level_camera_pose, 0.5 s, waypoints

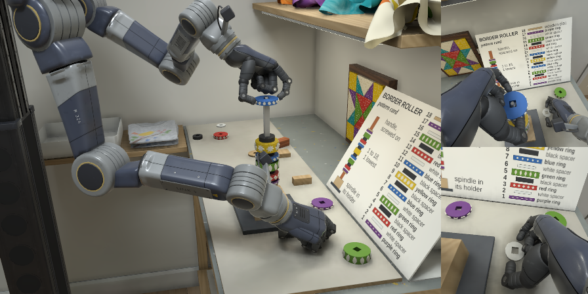R 156 539 840, 6 88 47, 99 0 -13, 25, tips 17 19 106, 17 74 107, 6 44 74, -10 40 65, -22 39 59. L 88 257 937, 13 89 -44, -95 -2 -32, 33, tips 16 -14 111, 16 -79 109, 6 -45 63, -10 -42 56, -22 -42 51. Base. Camera 544, -2 35 94, 100 5 0
R539635460506588547599500487025t500500500i500500500m500500500r500500500l500500500 L522564484513589456405498468033t500500500i500500500m500500500r500500500l500500500 B500500500

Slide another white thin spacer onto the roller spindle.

R539635460506588546599500487028t499499501i499503501 L522579484513589456405498468018t499494499i501505499m500500501l501501500
